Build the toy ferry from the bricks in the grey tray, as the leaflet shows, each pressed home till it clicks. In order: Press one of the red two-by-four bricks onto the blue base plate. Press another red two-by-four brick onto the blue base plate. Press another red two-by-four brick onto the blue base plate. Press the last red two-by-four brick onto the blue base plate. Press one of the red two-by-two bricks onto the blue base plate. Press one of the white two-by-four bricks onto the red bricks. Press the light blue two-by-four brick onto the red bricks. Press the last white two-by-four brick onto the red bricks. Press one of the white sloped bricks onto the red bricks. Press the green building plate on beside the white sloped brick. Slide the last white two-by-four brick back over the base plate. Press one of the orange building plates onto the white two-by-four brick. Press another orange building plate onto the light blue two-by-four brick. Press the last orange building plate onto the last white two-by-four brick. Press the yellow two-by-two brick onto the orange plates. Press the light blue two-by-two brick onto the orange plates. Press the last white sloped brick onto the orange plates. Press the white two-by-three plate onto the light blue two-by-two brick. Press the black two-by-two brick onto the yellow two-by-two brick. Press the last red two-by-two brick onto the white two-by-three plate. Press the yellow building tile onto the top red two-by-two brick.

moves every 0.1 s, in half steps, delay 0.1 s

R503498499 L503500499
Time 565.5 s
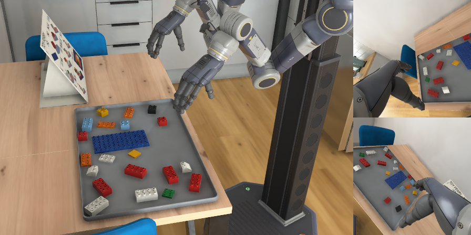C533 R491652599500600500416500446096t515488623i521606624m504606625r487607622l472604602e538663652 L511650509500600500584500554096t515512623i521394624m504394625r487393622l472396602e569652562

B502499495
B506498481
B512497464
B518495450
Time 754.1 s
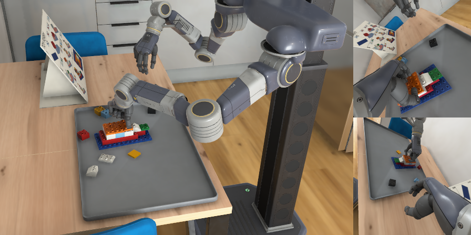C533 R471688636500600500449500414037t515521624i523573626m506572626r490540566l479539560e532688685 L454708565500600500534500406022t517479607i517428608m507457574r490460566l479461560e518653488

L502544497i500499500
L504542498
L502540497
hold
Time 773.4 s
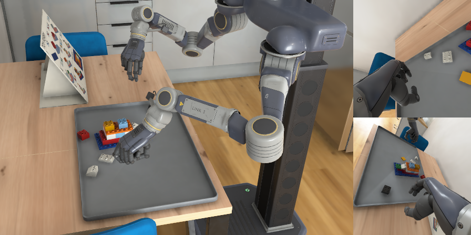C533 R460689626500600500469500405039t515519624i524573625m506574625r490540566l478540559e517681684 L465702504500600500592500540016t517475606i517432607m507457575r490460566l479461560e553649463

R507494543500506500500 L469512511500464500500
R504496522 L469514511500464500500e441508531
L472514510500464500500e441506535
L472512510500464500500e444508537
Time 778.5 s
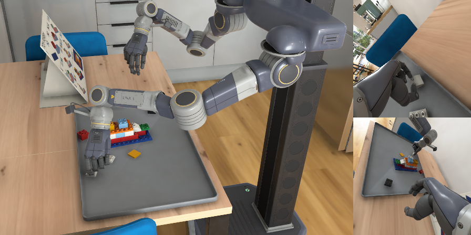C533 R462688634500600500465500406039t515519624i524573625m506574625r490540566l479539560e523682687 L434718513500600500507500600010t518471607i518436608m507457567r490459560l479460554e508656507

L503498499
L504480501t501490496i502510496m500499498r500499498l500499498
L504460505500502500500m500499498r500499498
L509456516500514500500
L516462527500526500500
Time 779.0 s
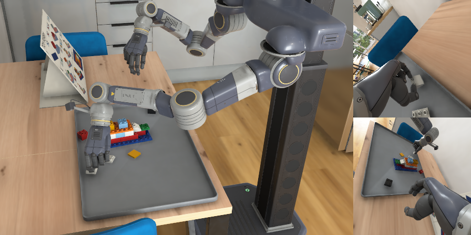C533 R461688634500600500465500406039t515519624i524573625m506574625r490540566l479539560e523682687 L435714513500600500508500600011t517471607i518436608m507455565r490458557l478458552e508655506

L516472527500532500500e510488471
L514484526500536500500
L513490523500536500500
L513492520501536498500
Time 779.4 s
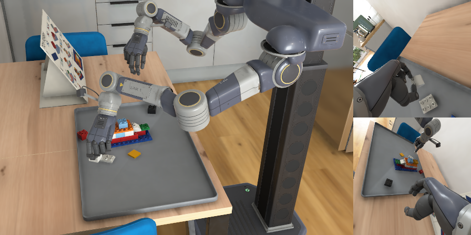C533 R462688634500600500465500406039t515519624i524573625m506574625r490540566l479539560e523682687 L437708520500600499531501595011t517471607i518436608m507455564r490458557l478458552e510653500

L510490521501538498500
L512490522502538501500
L512490522502536501500e515494474
L513490520500536500500e513490477
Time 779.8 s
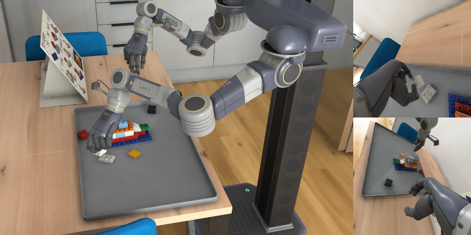C533 R461688634500600500465500406039t515519624i524573625m506574625r490540566l479539560e523682687 L439706525500600500557500582011t517471607i518436608m507455564r490458557l478458552e514653494

L513490520500536500500e514494478
L512490522500536500500e514494478
L512490522500536500500
L510490521502536501500
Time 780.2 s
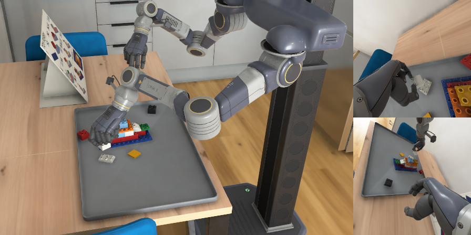C533 R462688634500600500465500406039t515519624i524573625m506574625r490540566l479539560e523682687 L442704530500600500578500563011t517471607i518436608m507455564r490458557l478458552e517651489

L512490522502538501500
L513490520500538500500
L513490520500536500500
L512490522500536500500e509488487
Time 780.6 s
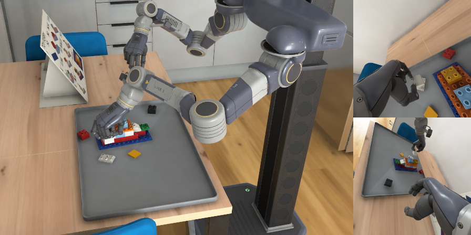C533 R462688634500600500465500406039t515519624i524573625m506574625r490540566l479539560e523682687 L444702535500600500592500538011t517471607i518436608m507455564r490458557l478458552e520651484

L510490521501536498500
L512490522503536499500
L513490520502536501500
L512490522500536500500
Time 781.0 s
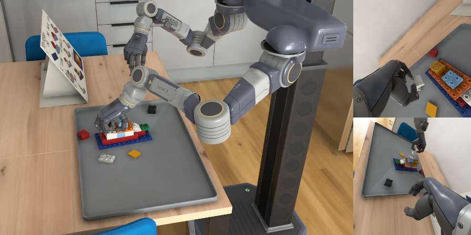C533 R461688634500600500465500406039t515519624i524573625m506574625r490540566l479539560e523682687 L446700540500600500599500511011t517471607i518436608m507455564r490458557l478458552e523649481

L510490521500536500500
L510490521500536500500e506490492
L513490520502538501500e504490493
L513490520502538501500
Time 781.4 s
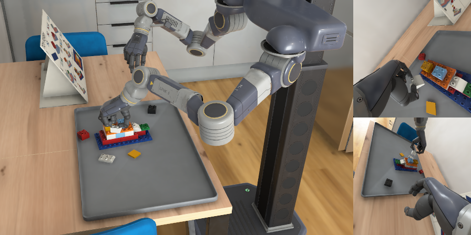C533 R461688634500600500465500406039t515519624i524573625m506574625r490540566l479539560e523682687 L448698545500600500598500483011t517471607i518436608m507455564r490458557l478458552e525648479

L512490522500536500500
L512490522500536500500
L512492522500536500500
L513492520500536500500
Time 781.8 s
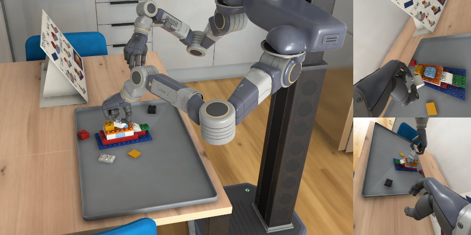C533 R462688634500600500465500406039t515519624i524573625m506574625r490540566l479539560e523682687 L450696550500600500589500455011t517471607i518436608m507455564r490458557l478458552e525647478

L512490522500538500500
L512490522500538500500e493500507
L512490522500536500500e488496511
L512490522500536500500
